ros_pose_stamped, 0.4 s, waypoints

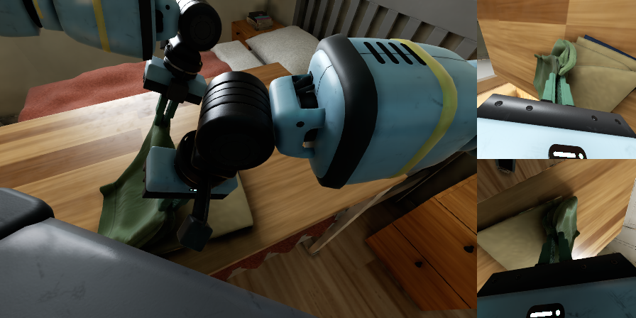R 303 177 167, -15 51 -85, -49 71 51, 9. L 476 294 168, -35 40 -85, 47 -71 -52, 6. Base. Head 18 52. Camera 195 23 476, 59 19 -79, 31 -95 0
right_pose: {position: {x: 0.3032, y: 0.1768, z: 0.1674}, orientation: {x: 0.264, y: -0.924, z: -0.276, w: 0.004}}
right_gripper: {position: 0.0092}
left_pose: {position: {x: 0.4764, y: 0.2941, z: 0.1678}, orientation: {x: -0.918, y: -0.287, z: 0.111, w: 0.250}}
left_gripper: {position: 0.0065}
base: {forward: 0.0000, left: 0.0000, turn_left: 0.000}
head: {pan: 0.314, tilt: 0.907}

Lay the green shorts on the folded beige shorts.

right_pose: {position: {x: 0.3609, y: 0.0898, z: 0.0839}, orientation: {x: 0.255, y: -0.909, z: -0.329, w: 0.023}}
right_gripper: {position: 0.0069}
left_pose: {position: {x: 0.5330, y: 0.2086, z: 0.0841}, orientation: {x: -0.900, y: -0.282, z: 0.121, w: 0.311}}
left_gripper: {position: 0.0052}
base: {forward: 0.0001, left: 0.0001, turn_left: 0.000}
head: {pan: 0.312, tilt: 0.906}
